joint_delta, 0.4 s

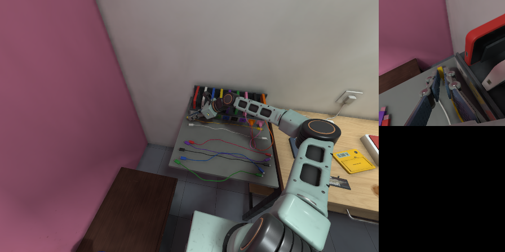R joints 31 91 76 84 -57 38 -44, 619 295 40, 12 71 -70, 98 -19 -3, 11. Torso joints 324. Base. Camera -5 154 697, 63 16 -76, 24 -97 0

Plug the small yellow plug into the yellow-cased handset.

R537475512593553428625489 B500500500
